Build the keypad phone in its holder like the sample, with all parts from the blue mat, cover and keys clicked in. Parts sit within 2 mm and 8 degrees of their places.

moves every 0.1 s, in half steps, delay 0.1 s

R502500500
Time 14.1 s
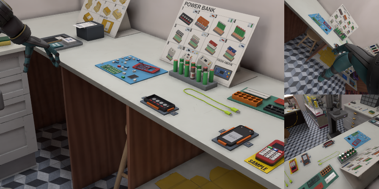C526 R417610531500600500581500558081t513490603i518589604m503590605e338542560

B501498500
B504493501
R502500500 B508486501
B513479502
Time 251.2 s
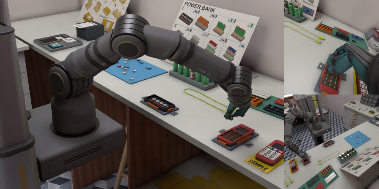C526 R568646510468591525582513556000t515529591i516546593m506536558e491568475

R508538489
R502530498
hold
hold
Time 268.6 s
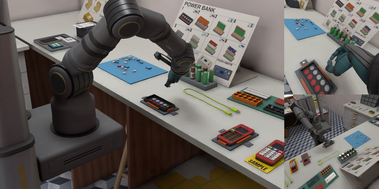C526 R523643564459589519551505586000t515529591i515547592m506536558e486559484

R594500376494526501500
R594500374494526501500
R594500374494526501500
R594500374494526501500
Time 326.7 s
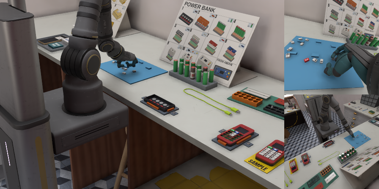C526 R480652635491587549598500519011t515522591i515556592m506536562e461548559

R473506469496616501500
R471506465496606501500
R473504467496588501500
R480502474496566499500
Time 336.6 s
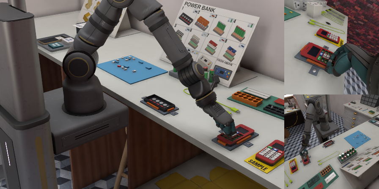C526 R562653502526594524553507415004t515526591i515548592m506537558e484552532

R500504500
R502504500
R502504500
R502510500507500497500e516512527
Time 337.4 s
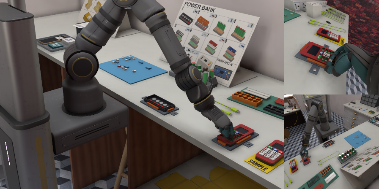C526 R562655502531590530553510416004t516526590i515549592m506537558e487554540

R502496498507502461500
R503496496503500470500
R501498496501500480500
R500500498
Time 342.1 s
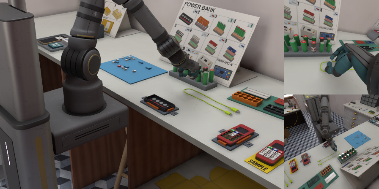C526 R539643589490588547599504515004t515526591i515549592m506537558e465546552

R409498608492464499500
R405500604492466499500
R400500599494470499500
R397502594494472499500
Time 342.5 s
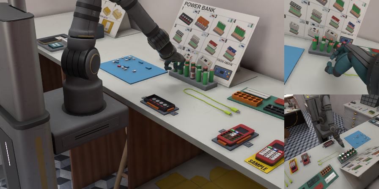C526 R525643606482590540594504534004t515526591i515549592m506537558e461545552

R398510588494474499500
R403520581494476499500
R420534568496482499500
R437544550496486499500
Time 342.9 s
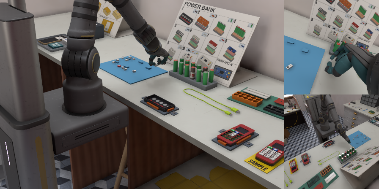C526 R510644620477591534588505547004t515526591i515549592m506537558e458545553

R460550532
R479550517
R493544507
R500534502500498498500
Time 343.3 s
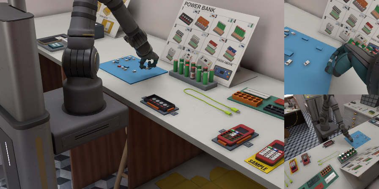C526 R501651627476592530585505552004t515526591i515549592m506537558e455548562

R502522500
R502516500
R502510498
R500508498
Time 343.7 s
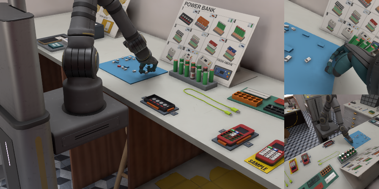C526 R501656627476592530585505553004t515526591i515549592m506537558e454550567

hold
R500504498
hold
hold
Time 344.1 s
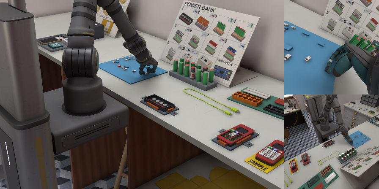C526 R501657627476592530585505553004t515526591i515549592m506537558e454551568

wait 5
R502498498
hold
hold
hold
Rt500502500
Rt500501500i500499500
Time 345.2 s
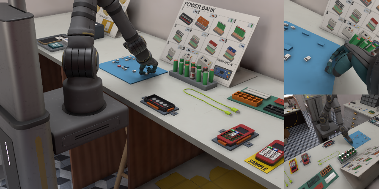C526 R501657627476592530585505553004t515526591i515549592m506537558e454551568

R502502500t500499500i500501500
R502500500t500499500i500502500
R502498500t500498500i500503500
R502494498i500504500m500500501
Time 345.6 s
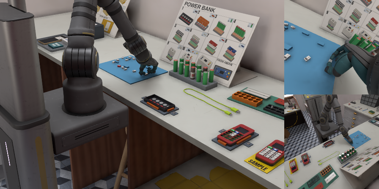C526 R501657627476592530585505553006t515525591i515550592m506537558e454551568

R500488498i499504500m500500503
R500484502502498502500t500501500m500500504
R494474513502488502500
R489466531504474503500
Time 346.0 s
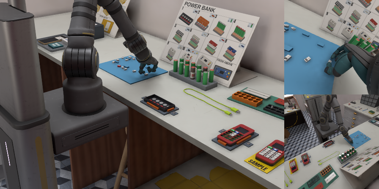C526 R501656627476592530585505553008t515524591i514554592m506536561e454550567

R480462556504450501500
R471464578506428501500
R459472601508406503500
R450482613507392505500
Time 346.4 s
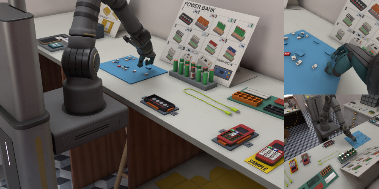C526 R497650636468591525568503573008t515525591i514554592m506536562e458550565

R445492621507384507500e541580596
R443498622505380509500
R443504618505386509500
R447510609503392509500
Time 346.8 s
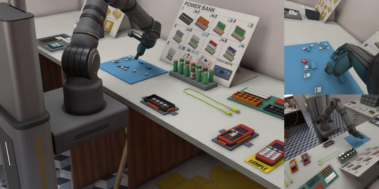C526 R489648654456590504513502599008t515525591i514554592m506537562e464560577

R454516592503408509500
R461522575503424509500
R474522548501448506500
R483520528501470504500
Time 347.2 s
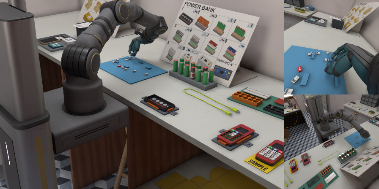C526 R482650668455588482465501594008t515525591i514554592m506537562e472582590

R492512511502486502500
hold
R498502502502498500500
hold
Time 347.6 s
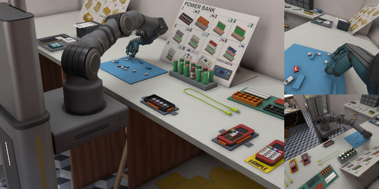C526 R480653670456587478456500590008t515525591i514554592m506537562e475594593

hold
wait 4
R496502499
R490508498500498500500
R486512498
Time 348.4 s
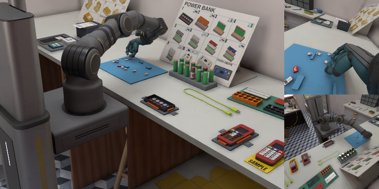C526 R480653671456587479456500590008t515525591i514554592m506537562e475595593

R486516498
R492516499
R496516499
R500512498
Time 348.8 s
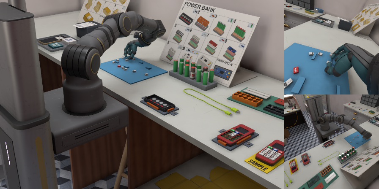C526 R478655670456587478455500589008t515525591i514554592m506537562e474594593

hold
hold
R500500498
R500500498t500503500i501496500
Rt500505500i501494500
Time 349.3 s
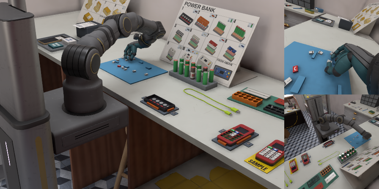C526 R478657670456587478455500589008t515525591i514554592m506537562e474595594

hold
Ri501494499
Ri501494499
Rt500502499
